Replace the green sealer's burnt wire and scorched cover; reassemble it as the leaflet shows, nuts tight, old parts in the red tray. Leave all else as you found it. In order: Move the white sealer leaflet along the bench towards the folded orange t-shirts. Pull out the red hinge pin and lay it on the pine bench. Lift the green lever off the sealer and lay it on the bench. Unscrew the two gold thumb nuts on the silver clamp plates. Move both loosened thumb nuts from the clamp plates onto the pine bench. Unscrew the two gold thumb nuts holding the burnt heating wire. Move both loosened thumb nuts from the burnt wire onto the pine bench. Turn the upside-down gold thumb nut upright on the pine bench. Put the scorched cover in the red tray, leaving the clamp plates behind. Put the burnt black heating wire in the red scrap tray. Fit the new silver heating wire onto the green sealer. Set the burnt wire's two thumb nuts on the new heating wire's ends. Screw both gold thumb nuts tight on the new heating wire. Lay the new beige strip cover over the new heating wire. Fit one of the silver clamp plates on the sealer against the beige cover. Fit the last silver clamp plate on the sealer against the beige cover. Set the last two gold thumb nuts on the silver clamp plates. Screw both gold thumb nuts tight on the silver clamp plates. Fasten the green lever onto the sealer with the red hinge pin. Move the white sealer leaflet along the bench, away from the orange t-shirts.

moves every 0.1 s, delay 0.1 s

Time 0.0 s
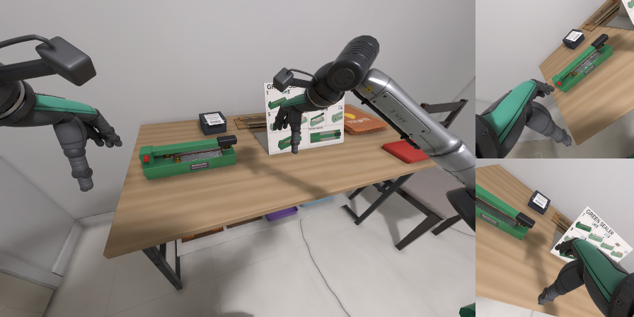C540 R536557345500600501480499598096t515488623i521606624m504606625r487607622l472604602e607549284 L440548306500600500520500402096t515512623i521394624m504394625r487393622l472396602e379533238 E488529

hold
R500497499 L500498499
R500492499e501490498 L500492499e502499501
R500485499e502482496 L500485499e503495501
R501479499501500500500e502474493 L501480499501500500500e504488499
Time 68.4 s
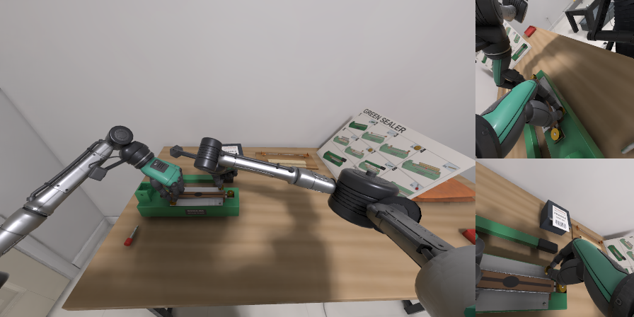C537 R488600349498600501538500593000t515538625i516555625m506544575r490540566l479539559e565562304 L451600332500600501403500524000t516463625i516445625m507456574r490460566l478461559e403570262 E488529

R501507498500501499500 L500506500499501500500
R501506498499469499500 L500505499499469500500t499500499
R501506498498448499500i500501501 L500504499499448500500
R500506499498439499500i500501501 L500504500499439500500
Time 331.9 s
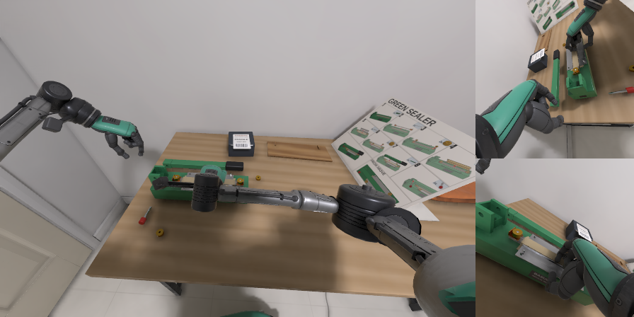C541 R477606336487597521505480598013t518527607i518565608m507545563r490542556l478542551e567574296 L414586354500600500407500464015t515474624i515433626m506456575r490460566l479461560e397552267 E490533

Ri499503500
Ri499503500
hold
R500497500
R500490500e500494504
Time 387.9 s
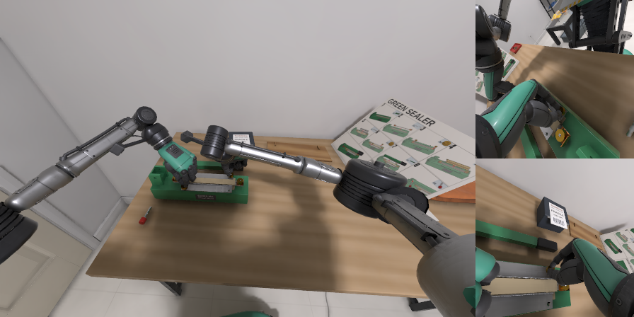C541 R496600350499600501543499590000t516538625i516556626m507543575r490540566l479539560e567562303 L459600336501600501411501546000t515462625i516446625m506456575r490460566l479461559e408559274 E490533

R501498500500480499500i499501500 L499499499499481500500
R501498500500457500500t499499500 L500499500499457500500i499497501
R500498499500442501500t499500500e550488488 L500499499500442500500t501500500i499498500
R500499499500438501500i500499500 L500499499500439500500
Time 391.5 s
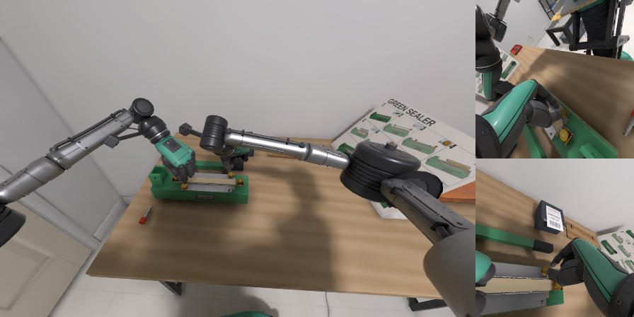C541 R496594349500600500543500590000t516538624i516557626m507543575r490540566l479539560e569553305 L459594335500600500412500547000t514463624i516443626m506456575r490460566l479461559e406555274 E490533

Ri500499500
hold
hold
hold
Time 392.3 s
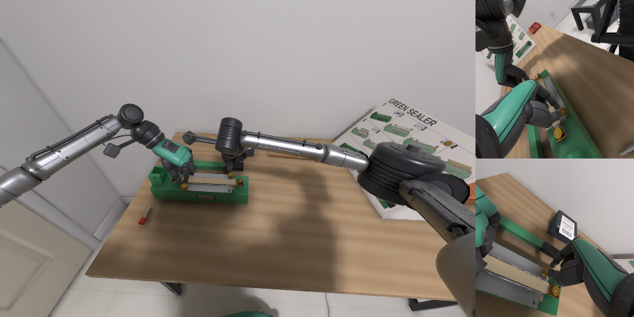C541 R496596349501600500490500599000t515538624i516556626m507543575r490540566l479539560e582551302 L458596335499600500400499494000t515463624i516444626m506456575r490460566l479461559e396556264 E490533

R501502499500441501500 L500503499500441499500
R500503500501445502500e524486490 L500504499500446499500
R500503501501449502500e514478497 L501504499501450499500e492510483
R501502502500452502500 L501503500501452499500e503524490
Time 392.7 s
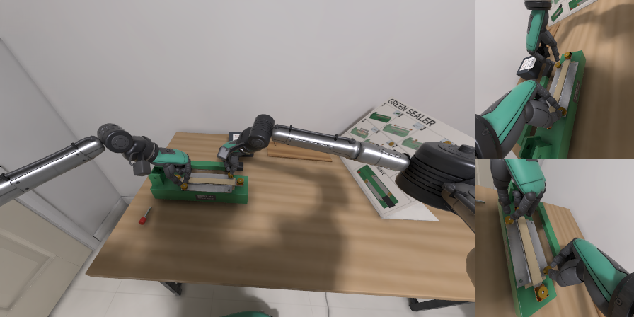C541 R496597349501600501427500569000t515538624i516556626m507543575r490540566l479539560e591548298 L458597335500600499428499431000t515463624i516444626m506456575r490460566l479461559e388555255 E490533

R501502502500454501500 L501503500501453500500
R500502501500453501500 L500502501501452501500
R500503500500451501500 L500503501500451501500
R500504500499448501500 L500503501500448500500
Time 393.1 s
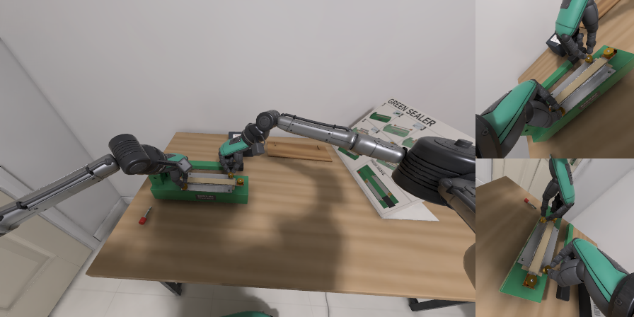C541 R496598349500600501400500499000t515538624i516556626m507543575r490540566l479539560e586548301 L458598336501600500497500400000t515463624i516444626m506456575r490460566l479461559e392564256 E490533

R500504500500443500500e451504517 L500504500500443500500
R499506500500451500500e452500515 L500507500500450501500
R499510500500473500500 L500511499500472502500
R501513499500502499500 L500512499499502502500
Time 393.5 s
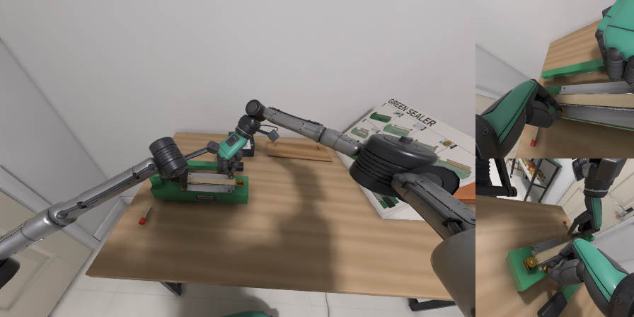C541 R496600349499600500419499442000t515537624i516555625m507543575r490540566l479539560e572549305 L458600336502600501556500417000t515463624i516445626m506456575r490460566l479461559e402569263 E490533

R502511500500533499500i500501500 L501512498499533501500t500499500
R502511501499552499500e548501485 L500512499498552501500i500499500
R502510502499555499500t502501500i499503501 L500511499498555501500
R502510502499552500500t504501500 L501511499498552500500
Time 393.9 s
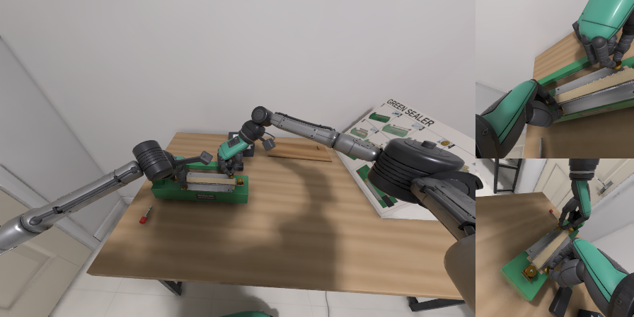C541 R496601350500600501401500485000t511537624i517554625m507543575r490540566l479539560e580550304 L458600337500600501511501401000t517461624i516444626m506456575r490460566l479461559e396567260 E490533

R502510502499548500500t506501500i499504501 L501511499499548500500t497501500
R502510502499546500500i499504501 L500512500499546500500t496501500e488486491
R502510501500544500500t508502501 L500512500498545500500t495502500e490477500
R503510501500546500500i499505502 L499512500498546500500t494501500e496480507
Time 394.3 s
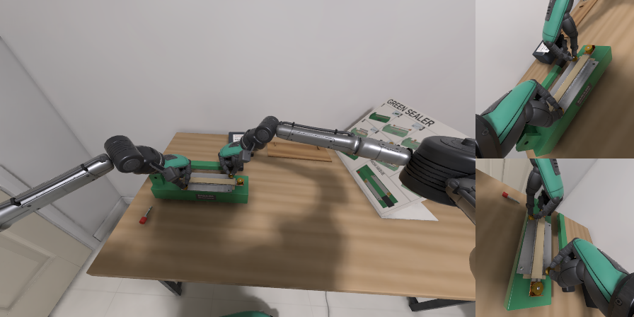C541 R496601350500600501413499550000t512537624i517554625m507543575r490540566l479539560e591545300 L459600337500600502447501415000t518462624i516444626m506456575r490460566l479461559e389562254 E490533

R502510502499548500500t507502501 L498512500498547500500e505493512
R502511502499551499500t506500500i498504501 L498512500498550500500t494501500
R502511502499555499500t506500500 L498512501498555500500
R501511502499559500500 L499512501498559500500t495501500
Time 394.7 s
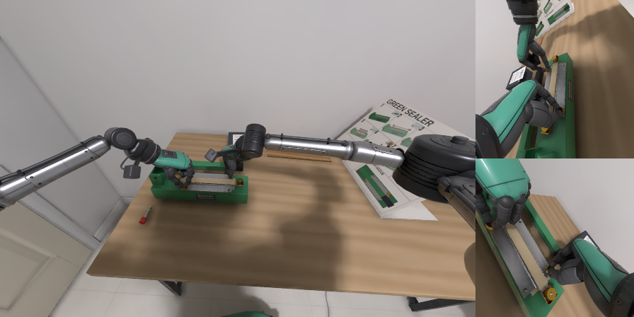C541 R496600350499600501464499593000t515539625i516556626m507543575r490540566l479539560e588545301 L458600337500600501405501468000t515462624i516444625m506456575r490460566l479461559e390556259 E490533

R502511502499562499500e452512515 L499512499499562500500i500499500
R503506500499554499500t504500500e454508512 L499507499499554501500
R502494500500531498500t503500500 L499495499498531501500t498501500
R501485500500511499500 L499486499498511501500t499501500i500498501
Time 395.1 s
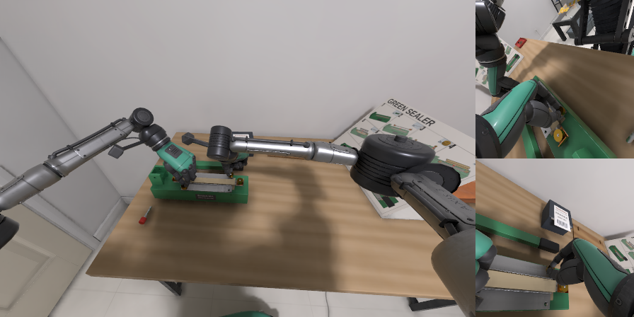C541 R496600349499600500541500591000t519538625i516558626m507543575r490540566l479539560e570549306 L459599335501600500411501545000t512462624i516444625m506456575r490460566l479461559e406555274 E490533

R500482500t498499500i499501501 L499482499t502501500
R500487498t496499500i500498500 L500487498t503500500i500501500
R500494499i501497499 Li500501500
Rt497500500 Lt502499500
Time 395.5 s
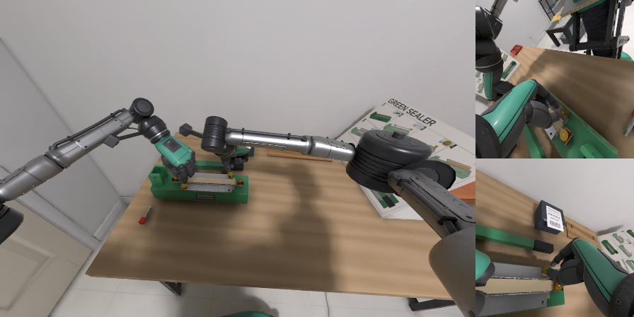C541 R496594349499600501543499590000t517538625i516558627m507543575r490540566l479539560e569547306 L459594335501600500412501547000t514463624i516444626m506456575r490460566l479461559e406553275 E490533

R500500501 L500500501
hold
hold
hold
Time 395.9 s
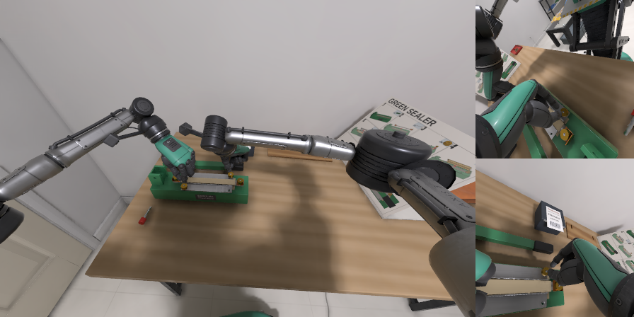C541 R496594349499600501543500590000t515538625i516556626m507543575r490540566l479539560e569547306 L459594335501600500412501547000t515462624i516444626m506456575r490460566l479461559e406553274 E490533

hold
R500498500500488500500 L493505494500497500500t500502500i500498499
R500495500500477500500 L484510487500493500500t500508500i499493499e478503482
R500494499500473500500 L474515479500489500500t500512500i499488500
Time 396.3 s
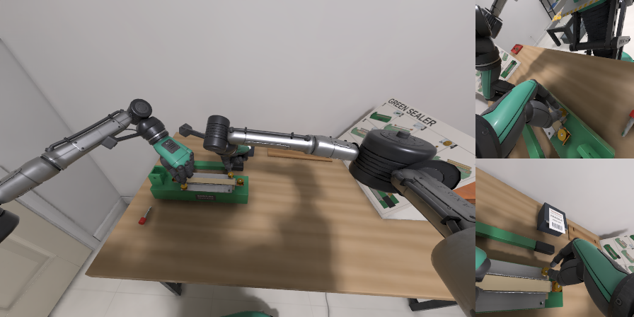C541 R496593349499600501528499596000t515538625i516556626m507543575r490540566l479539560e573546305 L456596333501600500410501543000t515464624i516442625m506456575r490460566l479461559e402554271 E490533

R500494499500475500500 L468517474500487500500
R500497499500484500500 L463521471500485500500
L462521471500484500500
L463521471500484500500t500501500
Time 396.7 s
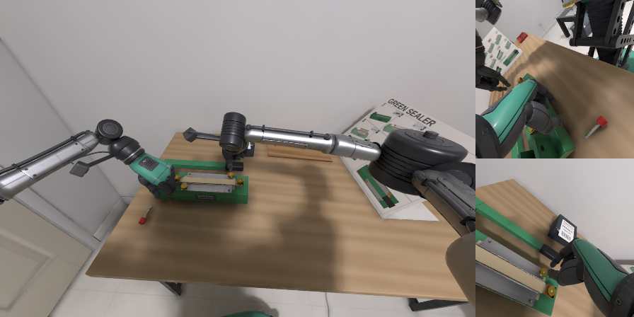C541 R496592349500600501505499600000t515538625i516556626m507543575r490540566l479539560e579545304 L443603323500600501403500526015t515474624i515432626m506456575r490460566l479461559e391556259 E490533

R500500500500500500500 L467519473500485499500
L474515479499489499500
L483511486499493500500
L492506493
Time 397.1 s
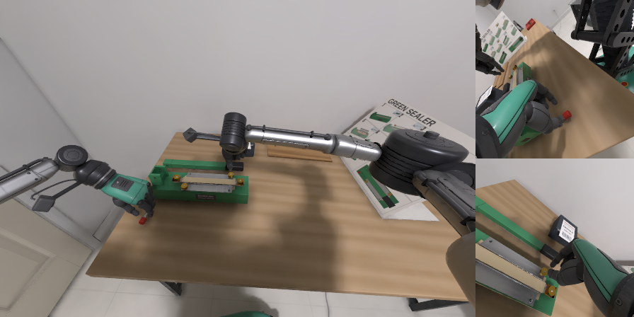C541 R496592349500600501505499600000t515538625i516556626m507543575r490540566l479539560e579545304 L431610314501600500400501507015t515474624i515432626m506456575r490460566l479461559e381556241 E490533

L497503497
hold
hold
L500500500
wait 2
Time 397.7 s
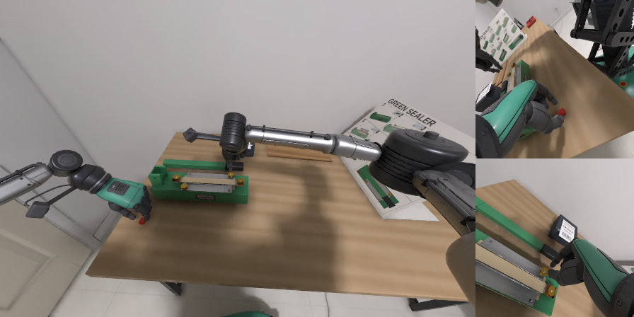C541 R496592349500600501505499600000t515538625i516556626m507543575r490540566l479539560e579545304 L429612312500600500400500506015t515474624i515432626m506456575r490460566l479461559e380555238 E490533

hold
Rt500495501i499507502m499500504r500500501
Rt499480502i500523503m499505521r500498512l500499504
Rt500463502i502539501m498527543r498513541l501500525
Rt500457498i504541497m498552545r496539554l497523545
Rt501468496i505528496m498552528r497565541l491556540
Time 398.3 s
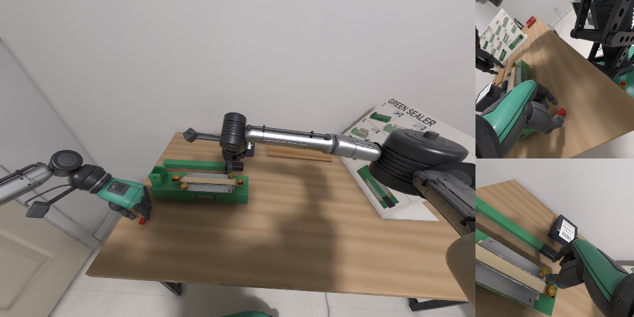C541 R496592349500600501505499600028t514520627i516578629m505548598r490538582l480537567e579545304 L429612312500600500400500506015t515474624i515432626m506456575r490460566l479461559e380555238 E490533

Rm501538508r499550517l492559519
Rm500518500r501531500l495543498
Rr501512498l500518494
R499500501t500502501i500493502m500497500r500501499l501487503
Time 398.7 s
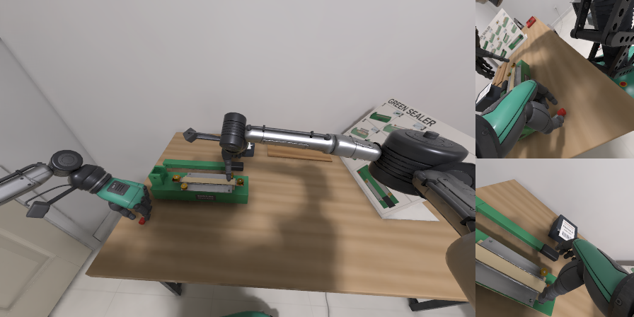C541 R496592349500600501505499600096t515489623i521605624m504603626r487600623l471597606e579545304 L429612312500600500400500506015t515474624i515432626m506456575r490460566l479461559e380555238 E490533

R491502507t500508501i500487501m500489499r500491499l502492504e490497504
R482505515t500511501i500484501r500489500l501494503
R475507521t500513501i500489500m500489500r500489500l500498501
R472508524i500489500m500488500r500488500l500490501
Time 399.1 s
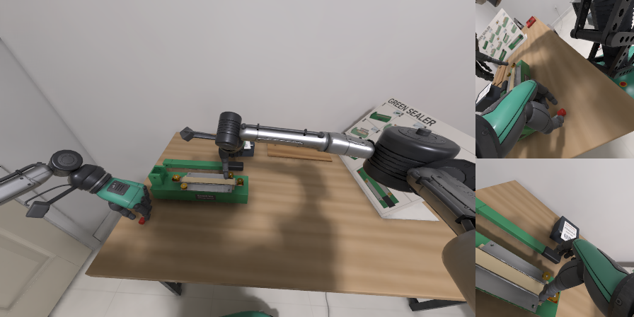C541 R493593352500600500505500600085t515494624i521593625m504596625r488596622l472593608e575545305 L429612312500600500400500506015t515474624i515432626m506456575r490460566l479461559e380555239 E490533

R471508524i500488500m500488500r500489500l500489501
R470507524t500503498i500489500m500488500r500489500l500495500
R470508524t500507499i500495500m500495500r500495500l500495500
R471508524t500510500i500497500m500495500r500495500l500497500
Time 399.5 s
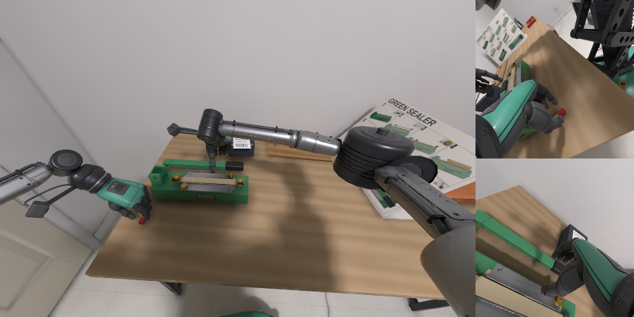C541 R479597363500600500505500600059t515505625i521578625m504580625r488581622l472582609e556547307 L429612312500600500400500506015t515474624i515432626m506456575r490460566l479461559e380555238 E490533

R475509521t500511500i500499500m500497500r500497500
R479509517t500503500i500497500r500497500e471499497
R487509511i500499500
R493508506t499500500
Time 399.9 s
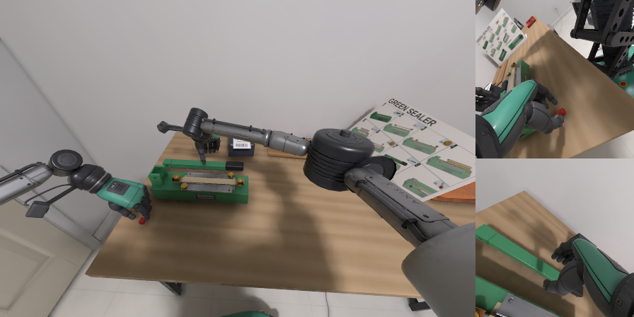C541 R470600371500600500505500600046t515515625i521576625m504577625r488578622l472579609e546547307 L429612312500600500400500506015t515474624i515432626m506456575r490460566l479461559e380555238 E490533

R498510502t500506500i500499500m500499500
R500510501t500503500i500501500
R500506500t500503500i500499500
R500502500i500501500
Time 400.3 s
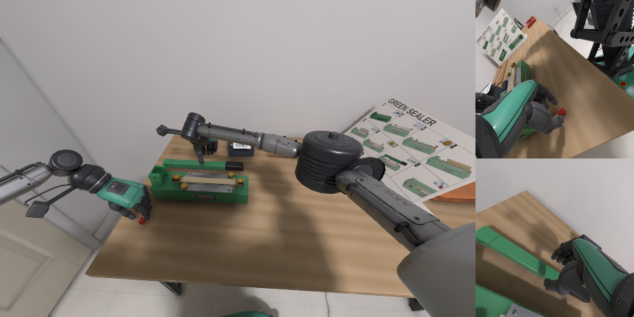C541 R468604372500600500505500600043t515517625i521575625m504576625r488577622l472579609e543548306 L429612312500600500400500506015t515474624i515432626m506456575r490460566l479461559e380555238 E490533

hold
hold
hold
R502505500 L499505500
R503511500 L498511501e500499500
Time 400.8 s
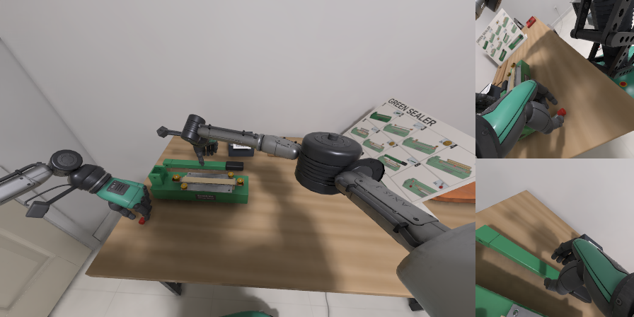C541 R468605372500600501505499600043t515518625i521576625m504576625r488577622l472579609e543549306 L429612312500600500400500506015t515474624i515432626m506456575r490460566l479461559e380555238 E490533

R503515500 L499514501
R501515501 L499512500
R500513500 L500508499
R500511499 L500503500
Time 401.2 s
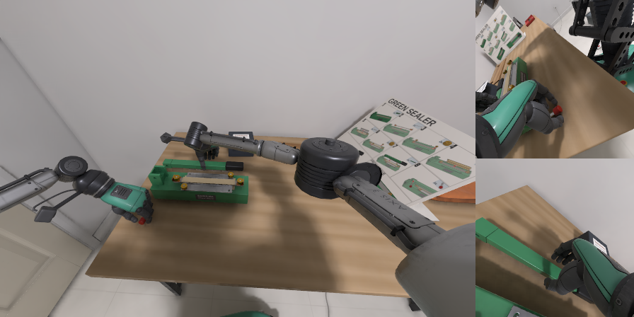C541 R469611373500600500505500600043t515518625i521576625m504576625r488577622l472579609e543551305 L429617312501600500400501506015t515474624i515432626m506456575r490460566l479461559e380556239 E490533

R500507499
hold
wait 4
Rt500503500i500497500m500498500r500497500l500497500 Lt500498500i500503500
Rt500505500i500495500m500495500r500495500l500495500 Lt500496500i500505500
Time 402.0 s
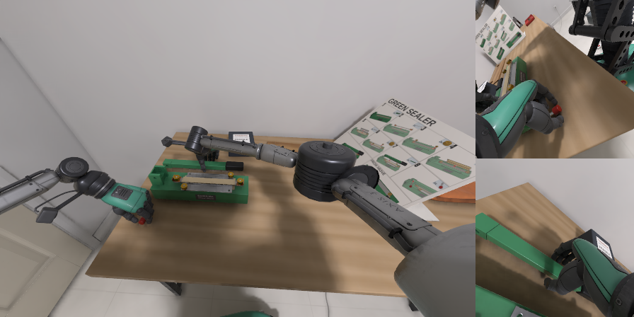C541 R469614373500600500505500600043t515518625i521576625m504576625r488577622l472579609e542553305 L429618313500600500400500506015t515474624i515432626m506456575r490460566l479461559e380556239 E490533

Rt500505500i500495500r500495500l500495500 Lt500496500i500505500
Rt500505500i500495500m500495500r500494500l500495500 Lt500496500i500506500
Rt500504500i500495500m500495500r500494500l500495500 Lt500497500i500506500
Rt500505500i500495500m500495500r500494500l500495500 Lt500497500i501506500
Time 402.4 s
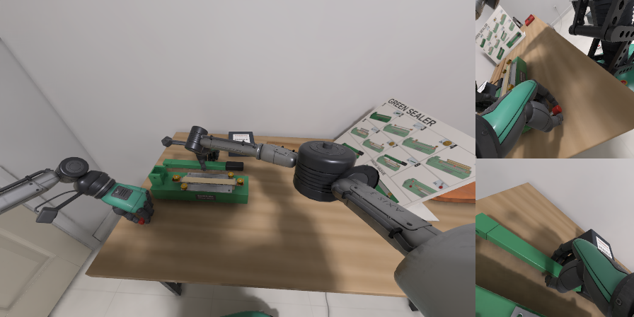C541 R469614373500600501505500600031t515523625i521570625m504570625r488570622l472573609e542553305 L429618313500600500400500506008t515470624i515438626m506456575r490460566l479461559e380556239 E490533

Rt500505500i500495500m500495500r500494500l500495500 Lt500501500i500502499
Rt500500499i500497500m500495500r500494500l500495500 Lt500496499i501506498m500500499
Rt500505499m500500499r500498499l500495500 Lt501491497i501509496m500500497r500500497l500500497
Rt501510497i500496498m500500499r500498499 Lt502487496i502510496
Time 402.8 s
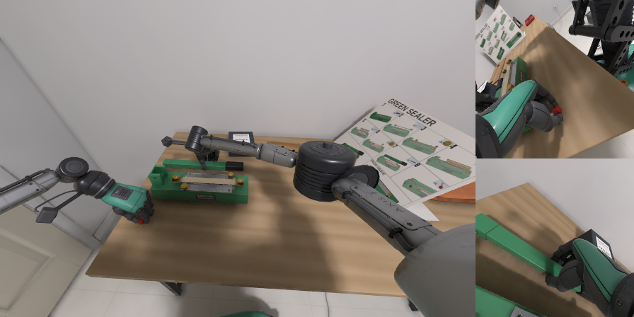C541 R469614373500600501505499600027t515523625i521566626m504566626r487565622l472566609e542553305 L429618313500600500400500506007t515470624i516441625m506456574r490460566l479461559e380556239 E490533

R500499499t501515497i500495498m500500499r500498499 L500498500t501488497m500500497r500500497
R501494499m500498500r500498500 L501492500i502510497m500500497r500500497l501499498
R501487498r500498499 L502485501501500500500m500500497l501499498
R501480493503500500500t500511497m500497499r500497499 L504477503503499500500m500500497r500500497l501499498
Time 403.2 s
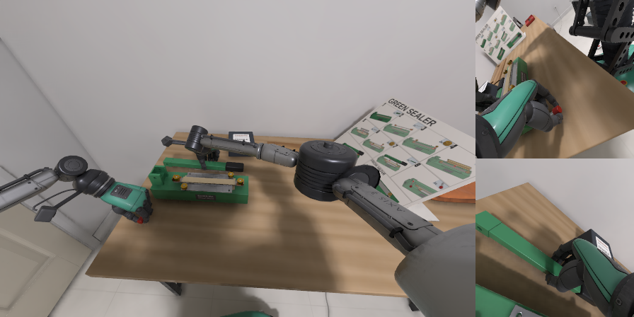C541 R469613372500600500505500600025t516526624i521567625m504567625r487566622l472564609e543553305 L429616313500600500400500506005t515469624i516441625m506456570r490460562l479460556e380556239 E490533

R502476486505500499500i500493499 L507472505505499500500m500500497r500499497l500500498
R504474480506500499500r501498499 L509469507506500500500
R505472476507500499500e519487504 L509470508506500500500m500500497r500499497l500500498
R506472474508500499500e518486504 L508474507505500500500
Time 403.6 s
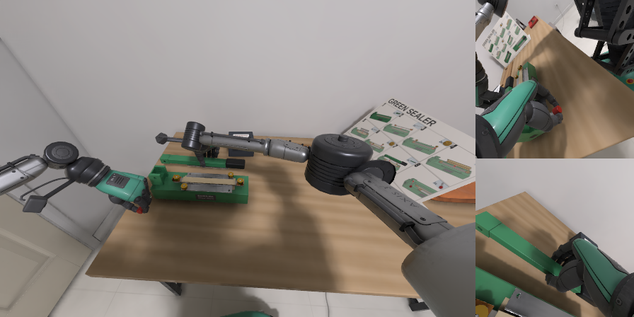C541 R470603366500600508505492600025t516526624i521566626m504566625r488565622l472564609e548550307 L432604315500600507400500505005t515469624i516441625m507456567r490459559l479460553e379553239 E490533

R505472473509500499500 L506480505504500500500t502489497m500500497r500499498l500499498
R505473472509501498500 L504488502
R505473472509501498500
R506477469510500498500 L500499500m500499498r500498499l500499499
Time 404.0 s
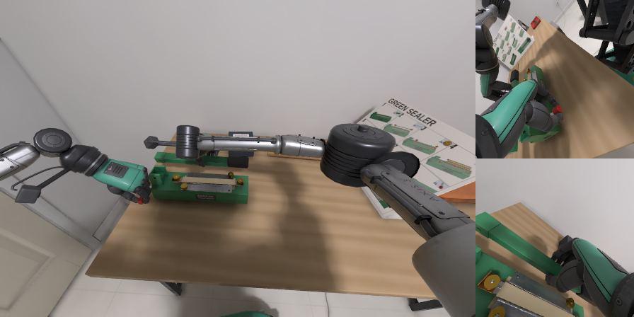C541 R473592356502598521505479598025t516526624i521566626m504566625r488566622l472564609e555545308 L434597317500599512400500505005t516469624i516441625m507456564r490459557l478459551e379551239 E490533

R506483467510500498500e506493501 L500499500
R506491470509500499500e503495500
R505497475508501499500e500499500
R503500485505501499500
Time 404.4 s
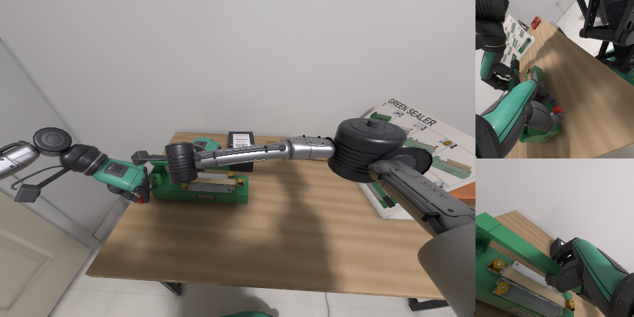C541 R475586344503594535505465594025t516526624i521566626m504566625r488565621l472564609e558543308 L434597318500599512400500505006t516469624i516441625m507455562r490457556l478458551e379552239 E490533

R501501493
R500499499500500499500
R500499499
hold
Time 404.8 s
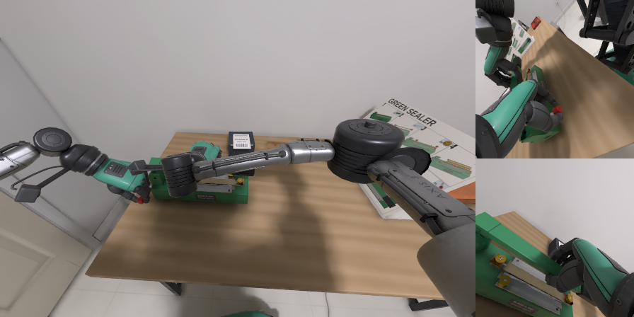C541 R476586341504592538505462592025t516526624i521566626m504566625r488565621l472564609e558543308 L434597317500599512400500505006t516469624i516441625m507455562r490457556l478458551e379551239 E490533

Rt499512497i499494498r500499500
hold
hold
R501503499500499501500 L500500501
R501506499500499502500
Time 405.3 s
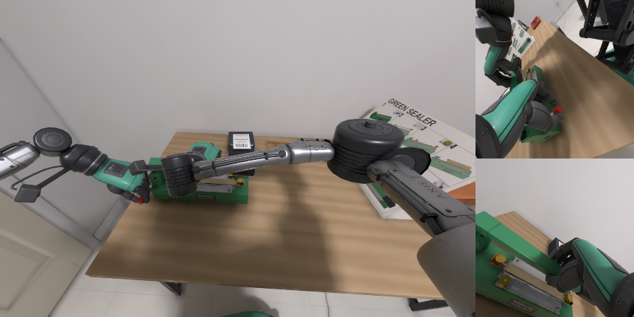C541 R476586341504593538505462592025t515526624i521566625m504566625r488566622l472564609e558543308 L434597317500599512400500505006t516469624i516441625m507455562r490457556l478458551e379551239 E490533

R501508499500499501500 L501499502
R501507500500498501500 L501499502
R500504500496497501500 L500499502
R500500501492496500500 L500500502
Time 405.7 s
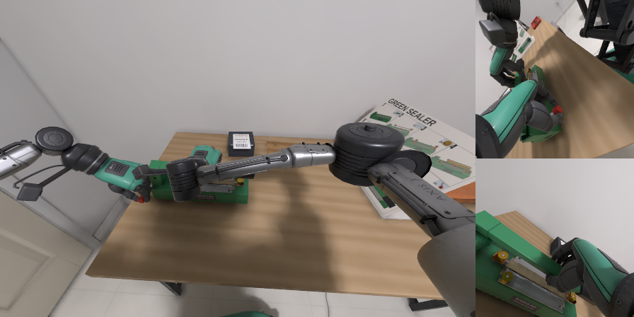C541 R476590341502593538504462593025t515526624i521566625m504566625r488566622l472564609e559545308 L434597318500599512400500505006t516469624i516441625m507455562r490457556l478458551e379552240 E490533

R500498502490496500500 L501499502
R500499502489496501500 L501499502
R500500502489497501500e506497500 L500499502
R500500502489498500500 L500500502
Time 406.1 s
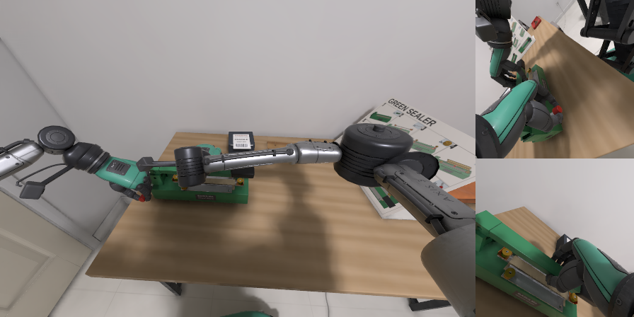C541 R476590341500597525499475597025t515526624i521566625m504566625r488566622l472564609e562545307 L434597319500599512400500505006t516469624i516441625m507455562r490457556l478458551e380552241 E490533

R500499502489499500500 L500500502
R500499501489500500500 L500499502
R500501501490500500500 L500499502
R500502501491500500500
